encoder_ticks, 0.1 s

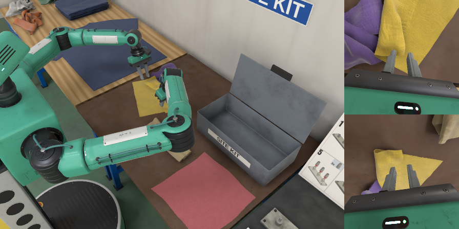R joints 98 31 -104 90 -71 65 -36, 638 -74 58, -1 32 -95, -100 -1 1, 25. L joints 86 36 -84 83 99 -79 -48, 678 149 66, 0 -33 -95, -100 6 -2, 25. Torso joints 509. Base. Camera 48 -903 1012, 42 56 -71, 78 -62 -2
3168,2398,865,3067,1235,2789,1635,25,3026,2460,1091,2991,3179,1147,1501,25,509,0,0,2048

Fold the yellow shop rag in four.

3189,2393,861,3089,1226,2811,1637,25,3045,2460,1083,2997,3170,1119,1442,25,509,0,0,2048
